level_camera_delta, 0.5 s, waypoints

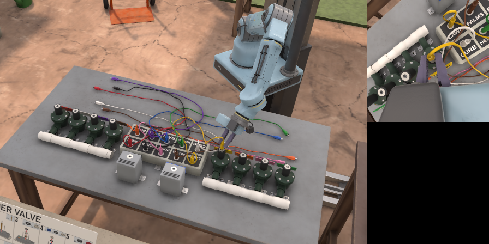R 193 1132 1063, -48 74 -48, -73 -2 69, 13. Base. Camera 1268, 2 69 72, 100 -3 0

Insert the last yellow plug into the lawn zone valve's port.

R500514500500500500487 B500500500
